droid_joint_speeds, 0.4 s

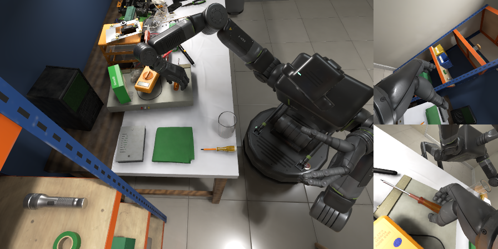R joints 4 135 12 69 150 -115 -135, 483 -471 817, -5 -16 -99, -70 71 -8, 37, tips 15 21 124, 21 73 125, 4 72 124, -12 74 122, -27 76 109. L joints 108 9 -11 136 27 -116 122, 530 98 1047, 57 -82 5, -82 -57 8, 96, tips 15 12 123, 21 -106 124, 4 -106 125, -13 -107 122, -28 -104 102. Torso joints 7. Camera 847 73 1530, -30 -42 -86, -74 67 -7

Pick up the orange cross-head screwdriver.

[0.00, 0.00, 0.00, 0.00, 0.00, 0.00, 0.00, 0.76, 0.000, 0.013, 0.000, 0.000, -0.017, 0.000, 0.001, -0.013, 0.001, 0.000, -0.017, 0.000, 0.000, -0.015, 0.000, 0.00, 0.00, 0.00, 0.00, 0.00, 0.00, 0.00, 0.00, 0.000, 0.000, 0.000, 0.000, 0.000, 0.000, 0.000, 0.000, 0.000, 0.000, 0.000, 0.000, 0.000, 0.000, 0.000, 0.000]
